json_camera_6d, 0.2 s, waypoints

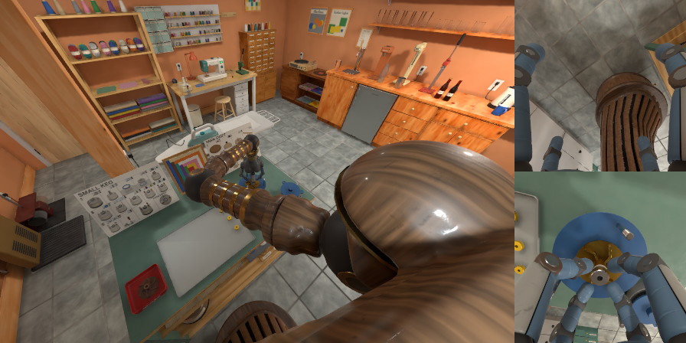R -32 45 1087, 0 69 72, 99 -8 9, 36, tips 0 -28 178, 28 0 178, 0 28 178, -28 0 179. L -465 929 386, -1 70 72, -76 -47 45, 195, tips 0 110 179, 110 0 179, 0 -110 179, -110 0 179. Base. Head -36 46. Camera 1791, 0 -70 -72
{"right": {"position": [-0.032, 0.045, 1.087], "rotation": [-0.119, -0.716, 0.688, 0.993, -0.082, 0.086], "gripper": 0.036, "thumb": [0.000, -0.028, 0.178], "index": [0.028, 0.000, 0.178], "middle": [0.000, 0.028, 0.178], "ring": [-0.028, 0.000, 0.179]}, "left": {"position": [-0.465, 0.929, 0.386], "rotation": [-0.655, 0.541, -0.528, -0.756, -0.474, 0.452], "gripper": 0.195, "thumb": [0.000, 0.110, 0.179], "index": [0.110, 0.000, 0.179], "middle": [0.000, -0.110, 0.179], "ring": [-0.110, 0.000, 0.179]}, "base": [0.000, 0.000, 0.000], "head": [-0.629, 0.800]}

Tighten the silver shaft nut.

{"right": {"position": [-0.032, 0.045, 1.087], "rotation": [-0.520, -0.616, 0.592, 0.854, -0.371, 0.364], "gripper": 0.036, "thumb": [0.000, -0.028, 0.178], "index": [0.029, 0.000, 0.179], "middle": [0.000, 0.028, 0.179], "ring": [-0.029, 0.001, 0.178]}, "left": {"position": [-0.465, 0.929, 0.386], "rotation": [-0.655, 0.541, -0.528, -0.756, -0.473, 0.452], "gripper": 0.195, "thumb": [0.000, 0.110, 0.179], "index": [0.110, 0.000, 0.179], "middle": [0.000, -0.110, 0.179], "ring": [-0.110, 0.000, 0.179]}, "base": [0.000, 0.000, 0.000], "head": [-0.629, 0.800]}
